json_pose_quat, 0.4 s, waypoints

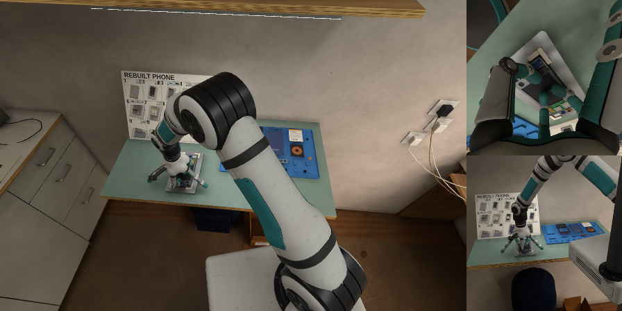R 542 300 22, 4 -1 -100, 96 -27 4, 25, tips 0 -20 132, 113 -36 129, 13 17 133, -12 17 133, -111 -36 131. Base. Camera 16 176 817, 60 -11 -79, -17 -99 0
{"arm": {"position": [0.542, 0.300, 0.022], "rotation": [0.016, 0.797, 0.604, 0.012], "gripper": 0.025, "thumb": [0.000, -0.020, 0.132], "index": [0.113, -0.036, 0.129], "middle": [0.013, 0.017, 0.133], "ring": [-0.012, 0.017, 0.133], "little": [-0.111, -0.036, 0.131]}, "base": [0.000, 0.000, 0.000]}

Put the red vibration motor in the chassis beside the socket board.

{"arm": {"position": [0.542, 0.296, 0.034], "rotation": [0.017, 0.797, 0.604, 0.012], "gripper": 0.026, "thumb": [0.000, -0.021, 0.132], "little": [-0.113, -0.037, 0.129]}}
